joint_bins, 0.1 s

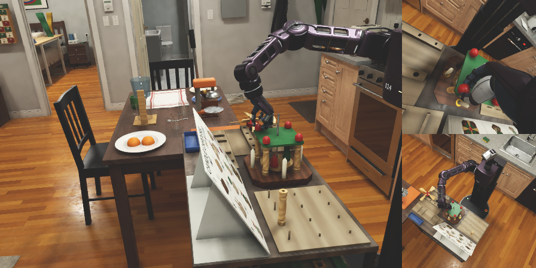R joints 102 25 -124 72 129 -80 -129, 516 -135 166, 26 -7 -96, -92 29 -27, 18, tips 14 23 104, 20 54 105, 5 54 105, -9 36 48, -18 35 43. Torso joints 757. Base. Camera 800 914 617, -6 -91 -40, -99 9 -5

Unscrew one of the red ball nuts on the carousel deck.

133 121 118 131 126 128 96 10 128 128 128 128 128 128 128 128 128 128 128 128 128 128 128 128 128 128 128
